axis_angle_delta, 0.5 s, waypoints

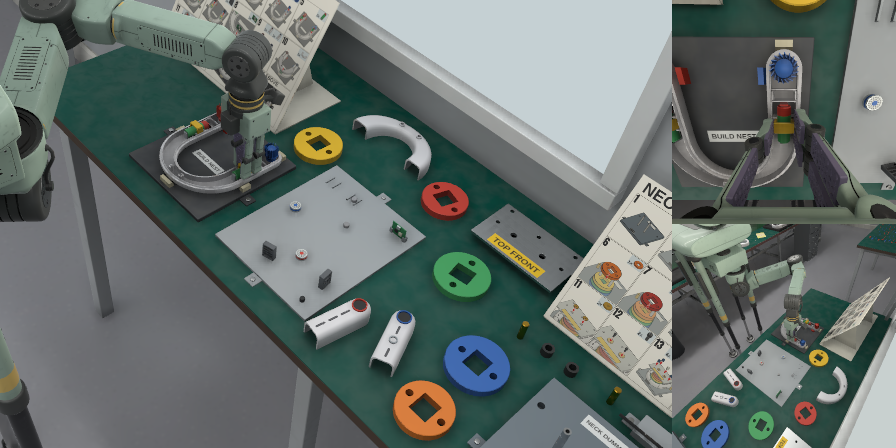R 658 -15 44, 0 0 -100, 6 -100 0, 24. Base. Camera -10 -937 1093, 49 48 -73, 77 -63 10

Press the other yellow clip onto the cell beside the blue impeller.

position: 0.0 0.0 -0.3; gripper: 3.4
base: 0.0 0.0 0.0
